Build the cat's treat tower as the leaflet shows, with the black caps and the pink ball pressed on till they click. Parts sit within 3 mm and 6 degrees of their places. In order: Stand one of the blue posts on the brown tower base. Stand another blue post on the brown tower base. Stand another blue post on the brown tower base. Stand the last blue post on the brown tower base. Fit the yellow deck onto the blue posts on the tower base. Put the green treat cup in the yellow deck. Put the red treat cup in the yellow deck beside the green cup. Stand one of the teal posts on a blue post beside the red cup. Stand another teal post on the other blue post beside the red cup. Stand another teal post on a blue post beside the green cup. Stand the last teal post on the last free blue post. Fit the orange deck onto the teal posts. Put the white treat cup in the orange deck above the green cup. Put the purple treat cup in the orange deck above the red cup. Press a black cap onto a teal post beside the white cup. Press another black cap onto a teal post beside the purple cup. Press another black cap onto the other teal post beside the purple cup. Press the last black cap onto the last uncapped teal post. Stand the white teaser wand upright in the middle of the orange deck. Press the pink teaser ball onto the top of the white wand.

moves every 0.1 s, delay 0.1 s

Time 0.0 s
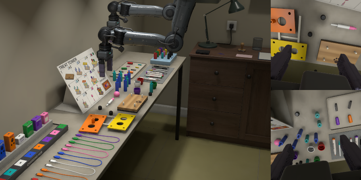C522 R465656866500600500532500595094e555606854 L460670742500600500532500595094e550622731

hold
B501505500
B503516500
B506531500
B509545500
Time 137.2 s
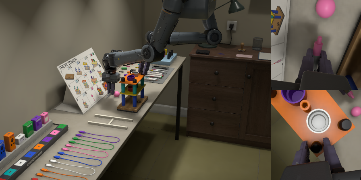C522 R510683779475594478434500575030e613634802 L464715777500600500595500469014e522632715

R502475508500502500500 L501483500504496504500
R504479514501508499500 L502479500507493506500
R505490520501515498500 L503477501510491508500
R504498522501518498500 L504476500512490509500
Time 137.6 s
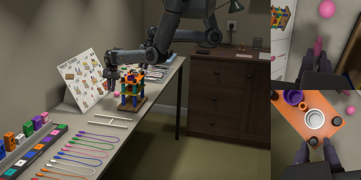C522 R510676781475594478436500577030e614633803 L464710777495600504596506474014e527635710

R505504521501518498500 L505476499512490509500
R504507522501519498500 L504477499512490509500
R504507522501518499500 L503476501513490508500e523503477
R503506518501514500500 L503475500513490508500e523501479
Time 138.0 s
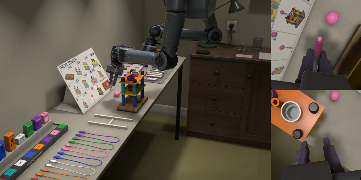C522 R512676792473596488462501593030e616634815 L466698777478595522597524493014e538638698

R503505513500510500500 L505475500513491508500e521500478
R502503506500506500500 L505476499514491507500e519499478
L504476499514491506500e519498480
L503475500515492506500e520497483
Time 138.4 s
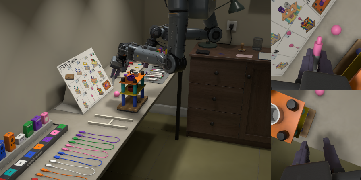C522 R514679798472596493478500598030e617633821 L468687777463586536593534514014e548638689

L504474500515492506500e522497485
L505475499515492506500e523496487
R500500500 L505474499515493506500
L505474499516493506500
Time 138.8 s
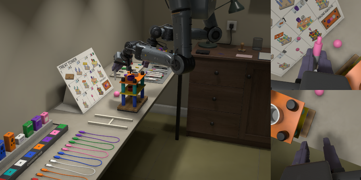C522 R514678798472596494478500598030e617633822 L469677777452574547588537531014e557636682

L506475498516493505500
L510477497516494504500
L513478496517495504500
L515481494517495505500
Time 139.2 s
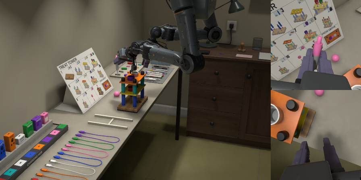C522 R514678798472596494478500598030e617633822 L473664776441555559580533550014e568633677

L518485493517495504500
L520489492517496504500
L521493491517497504500
L521495491518497504500
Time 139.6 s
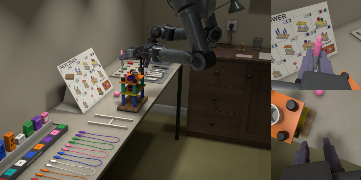C522 R514678798472596494478500598030e617633822 L481657773433535566574523563014e579628671

L522496491518498503500
L522496491517498503500
L521497492517499503500
L516502494514500503500
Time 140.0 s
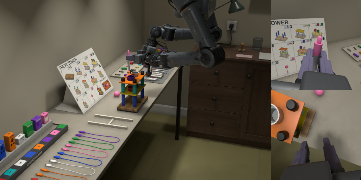C522 R514678798472596494478500598030e617633822 L490655769429513570571509570014e587622666

L509507496509500502500
L504506498504500501500
hold
hold
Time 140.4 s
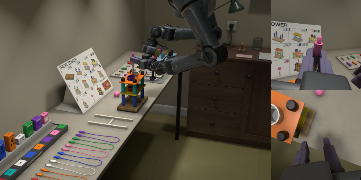C522 R514678798472596494478500598030e617633822 L495657767429500570570500571014e589620665

hold
L500503500
L500506500500499500500
L499507500
L500508500
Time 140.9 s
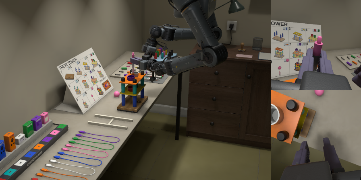C522 R514678798472596494478500598030e617633822 L495658767429500570570500571014e589621666

L500509500
L500511500
L500513500
L500512500
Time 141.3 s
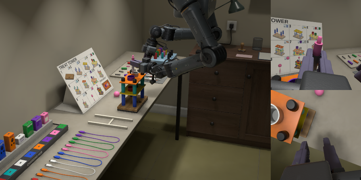C522 R514678798472596494478500598030e617633822 L495662767428500570570500572014e588622667

L500507500
hold
hold
L500501500500500500522
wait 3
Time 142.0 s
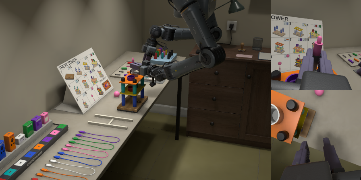C522 R514678798472596494478500598030e617633822 L495666767428500570570500572014e587623668

hold
hold
hold
hold
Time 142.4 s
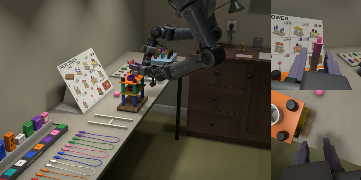C522 R514678798472596494478500598030e617633822 L495666767429500570570500571036e587623668

R492500502500499500525 L503499495
R477500504500497500500 L509499487
R463500505499494501500 L509498475
R452501508499493501500 L502495465
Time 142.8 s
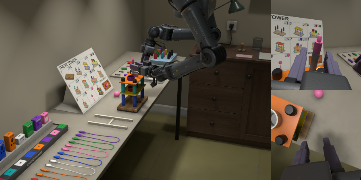C522 R509679799472596493476500597030e613634817 L497665764429500570570500571036e588621666

R450509509500493501500 L492491461
R452521509500492502500 L481490463
R461533506500492502500 L476490465
R471543499500493502500 L475490466
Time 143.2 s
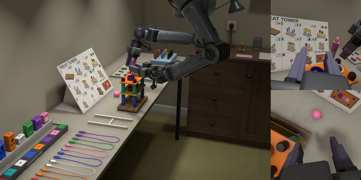C522 R488683803471595489465501594055e594637803 L494662748429500570570500571036e589615655

R479549495500494502500 L479492470
R483552493500496502500 L485494478
R486547494500498501500e480499502 L490496487
R490537496
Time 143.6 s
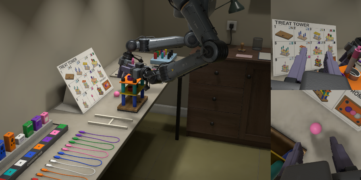C522 R477704801470594485457500590055e583637803 L485659735429500570570500571036e585611648

R494523498 L499500499
R499510500
R500502500
hold
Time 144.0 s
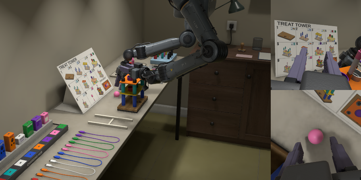C522 R474715799470594485456500590055e577637803 L484658734429500570570500571036e584611647

hold
R496512499
R493523496
R492525495
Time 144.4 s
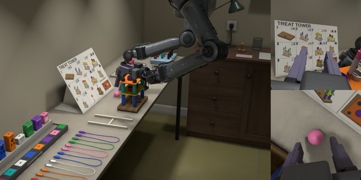C522 R473717799470594485456500590055e576637804 L484658734428500570570500572036e584611648

R493522496
R496513499
R499504500
hold
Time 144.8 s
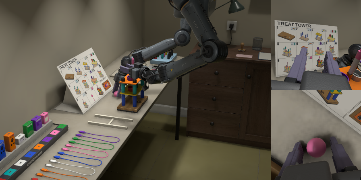C522 R470726797470594485456500590055e569635805 L484658734428500570570500572036e584611648

R501500500501499500460
R500500500501499500460
R500500500500500500460
R500500500500500500460
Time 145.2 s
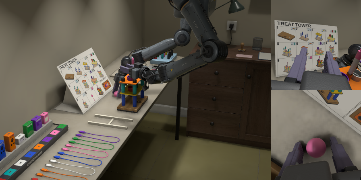C522 R470726797470594486455499589050e569635805 L484658734428500570570500572036e584611648

R500500500500500500463
hold
R500497500
R504486502
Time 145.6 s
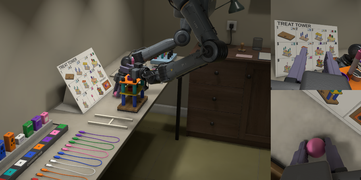C522 R470726797470594486456500590036e569635805 L484658734428500570570500572036e584611648

R509472504
R514460506
R516452506
R516449504500502500500
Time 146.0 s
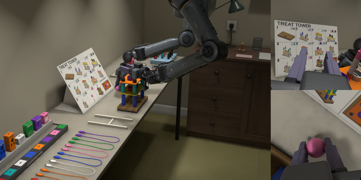C522 R474715799470594486456499590036e577637804 L484658734429500570570500571036e584611647

R515448499500503500500
R514449491500504500500
R512450485499505500500
R511451480499506501500
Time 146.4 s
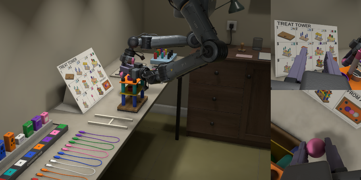C522 R480694799469594487459499591036e588637803 L484658734429500570570500571036e584611647

R509452476499506502500
R510453474499505502500
R509452474498505503500
R509452475498506503500
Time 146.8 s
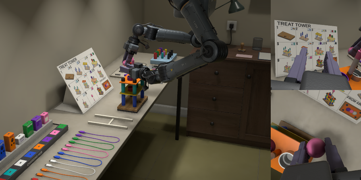C522 R485670788465593489467499595036e591638812 L484658734429500570570500571036e584611648

R510454473498506502500
R514464467500505499500
R517476462501505495500
R515492467501504495500
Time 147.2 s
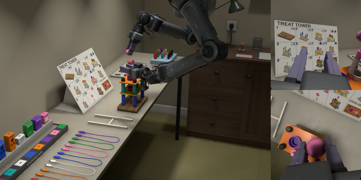C522 R491651776462592491476500597036e581637826 L484658734429500570570500571036e584611648

R510504476501503496500
R506506488
R501502496
hold
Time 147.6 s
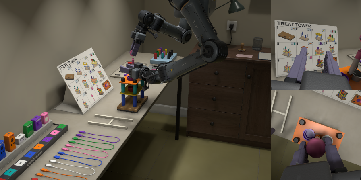C522 R496650766467594494481499598036e572636827 L484658734428500570570500572036e584611648

hold
R500504500500500499500
R500508500
R500510500
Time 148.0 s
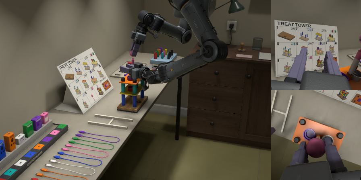C522 R496651765468594494481500598036e572636827 L484658734428500570570500572036e584611648

R500509500
R500508500
R500507500
R500504500
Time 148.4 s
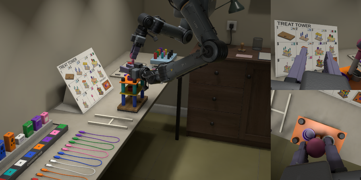C522 R496655765468594494481500598036e574636827 L484658734429500570570500571036e584611648

hold
hold
R502506501
R502509501
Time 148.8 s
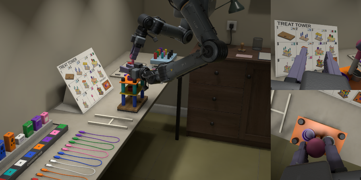C522 R496656765467594494481500598036e574636827 L484658734429500570570500571036e584611648

R503511501
R503513501500500499500
R503513501
R503512501
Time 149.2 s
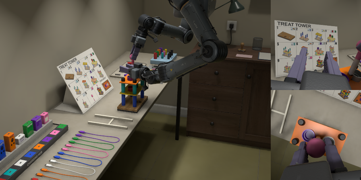C522 R496656765466594493481500598036e575636828 L484658734429500570570500571036e584611648

R502508501
R501503500
R500502500
R500502500
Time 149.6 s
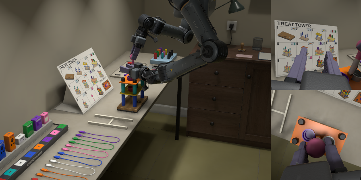C522 R496656765467594493481500598036e575636828 L484658734428500570570500572036e584611648

hold
hold
R501502500500500499516
hold
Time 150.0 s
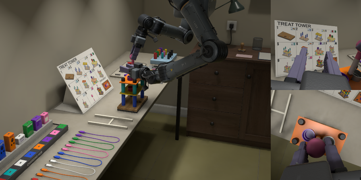C522 R496656765467594493481500598036e575636827 L484658734428500570570500572036e584611647

hold
hold
hold
hold
R500498500
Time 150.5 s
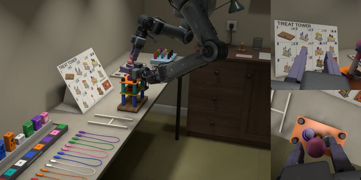C522 R496656765468594493481500598052e575636827 L484658734428500570570500572036e584611647

R500488500
R500477502
R503470510e492498503
R507471520e498498508
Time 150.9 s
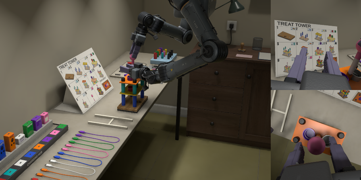C522 R496651766468594493481500598052e573636826 L484658734429500570570500571036e584611647

R510489531
R513510537
R515522539
R514524538
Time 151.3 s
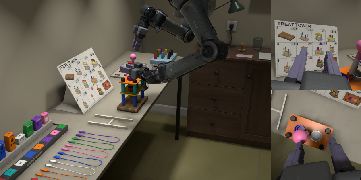C522 R500646778468594493480501598052e580636831 L484658734429500570570500571036e584611648

R513525537
R512524535
R510519529
R506513520
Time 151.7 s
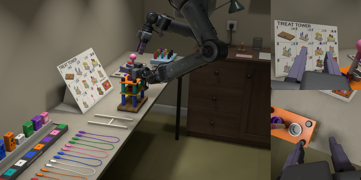C522 R506657794468595493480501598052e601636832 L484658734429500570570500571036e584611647

R502507510
hold
R500500501
hold
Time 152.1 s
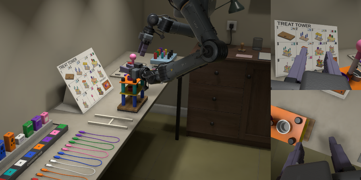C522 R508660800468594493481501598052e607635828 L484658734429500570570500571036e584611648

hold
hold
hold
hold
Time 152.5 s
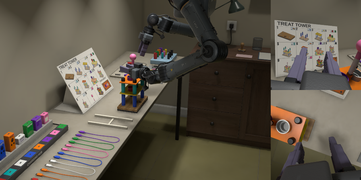C522 R508660800468594493481500598052e607635829 L484658734428500570570500572036e584611648

hold
hold
hold
hold
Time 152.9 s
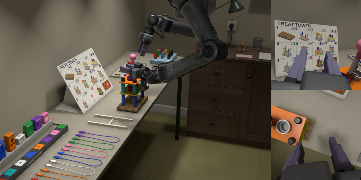C522 R508660800468594493481500598052e607635829 L484658734428500570570500572036e584611648

done
